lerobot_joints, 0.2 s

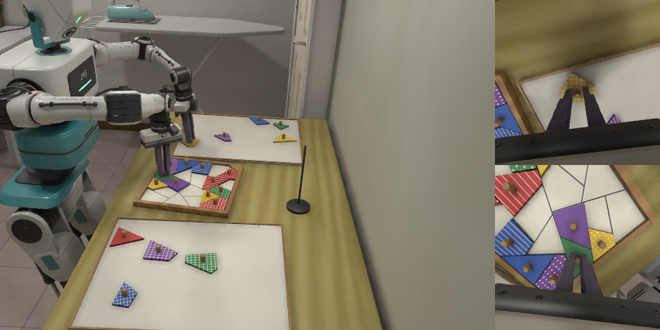R joints 98 10 -110 103 -86 70 147, 375 6 34, 0 0 -100, -83 -55 0, 12. L joints 74 64 -84 117 75 -81 46, 424 280 31, 12 -2 -99, 13 99 0, 24. Torso joints 379. Base. Camera 692 -1270 832, -2 86 -51, 100 5 4
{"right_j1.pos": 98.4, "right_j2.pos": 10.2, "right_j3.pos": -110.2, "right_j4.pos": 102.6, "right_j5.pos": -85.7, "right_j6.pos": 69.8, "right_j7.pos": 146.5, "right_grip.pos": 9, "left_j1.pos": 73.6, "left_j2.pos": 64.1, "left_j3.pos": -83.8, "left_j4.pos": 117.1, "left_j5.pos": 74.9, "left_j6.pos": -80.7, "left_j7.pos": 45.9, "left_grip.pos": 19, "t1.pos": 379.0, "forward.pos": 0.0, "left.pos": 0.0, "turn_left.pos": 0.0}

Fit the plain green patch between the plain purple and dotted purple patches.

{"right_j1.pos": 98.4, "right_j2.pos": 10.3, "right_j3.pos": -110.3, "right_j4.pos": 102.7, "right_j5.pos": -85.7, "right_j6.pos": 69.8, "right_j7.pos": 146.5, "right_grip.pos": 0, "left_j1.pos": 73.5, "left_j2.pos": 64.4, "left_j3.pos": -83.8, "left_j4.pos": 117.5, "left_j5.pos": 74.5, "left_j6.pos": -80.4, "left_j7.pos": 46.1, "left_grip.pos": 19, "t1.pos": 378.9, "forward.pos": 0.0, "left.pos": 0.0, "turn_left.pos": 0.0}
